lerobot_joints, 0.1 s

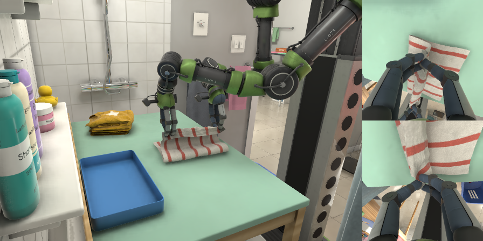R joints -7 -15 122 53 -89 114, 365 -61 889, 0 27 -96, -14 -95 -26, 0, tips 0 -10 144, 12 1 145, -12 3 145. L joints -31 30 72 21 -89 123, 568 -76 889, 0 27 -96, 1 -96 -27, 0, tips 0 5 145, 12 -6 146, -12 -6 146. Torso joints 653. Base. Camera 890 697 1238, -41 -85 -34, -91 42 3
{"right_j1.pos": -6.9, "right_j2.pos": -15.3, "right_j3.pos": 122.1, "right_j4.pos": 53.3, "right_j5.pos": -89.2, "right_j6.pos": 113.8, "right_grip.pos": 0, "right_thumb_x.pos": 0.0, "right_thumb_y.pos": -10.0, "right_thumb_z.pos": 143.5, "right_index_x.pos": 11.5, "right_index_y.pos": 1.2, "right_index_z.pos": 145.2, "right_middle_x.pos": -11.5, "right_middle_y.pos": 2.5, "right_middle_z.pos": 145.3, "left_j1.pos": -30.6, "left_j2.pos": 30.2, "left_j3.pos": 71.7, "left_j4.pos": 20.7, "left_j5.pos": -88.6, "left_j6.pos": 122.8, "left_grip.pos": 0, "left_thumb_x.pos": 0.0, "left_thumb_y.pos": 4.6, "left_thumb_z.pos": 144.7, "left_index_x.pos": 11.5, "left_index_y.pos": -5.8, "left_index_z.pos": 146.4, "left_middle_x.pos": -11.5, "left_middle_y.pos": -5.7, "left_middle_z.pos": 145.8, "t1.pos": 652.9, "forward.pos": 0.0, "left.pos": 0.0, "turn_left.pos": 0.0}

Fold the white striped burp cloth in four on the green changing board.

{"right_j1.pos": -13.0, "right_j2.pos": -13.1, "right_j3.pos": 125.7, "right_j4.pos": 49.6, "right_j5.pos": -89.2, "right_j6.pos": 121.3, "right_grip.pos": 0, "right_thumb_x.pos": 0.0, "right_thumb_y.pos": 17.5, "right_thumb_z.pos": 126.5, "right_index_x.pos": 11.5, "right_index_y.pos": -19.7, "right_index_z.pos": 132.7, "right_middle_x.pos": -11.5, "right_middle_y.pos": -19.8, "right_middle_z.pos": 132.2, "left_j1.pos": -27.7, "left_j2.pos": 28.6, "left_j3.pos": 79.1, "left_j4.pos": 22.8, "left_j5.pos": -94.4, "left_j6.pos": 122.4, "left_grip.pos": 0, "left_thumb_x.pos": 0.0, "left_thumb_y.pos": -25.0, "left_thumb_z.pos": 124.7, "left_index_x.pos": 11.5, "left_index_y.pos": 18.7, "left_index_z.pos": 133.0, "left_middle_x.pos": -11.5, "left_middle_y.pos": 17.4, "left_middle_z.pos": 132.8, "t1.pos": 652.9, "forward.pos": 0.1, "left.pos": -0.1, "turn_left.pos": 0.0}
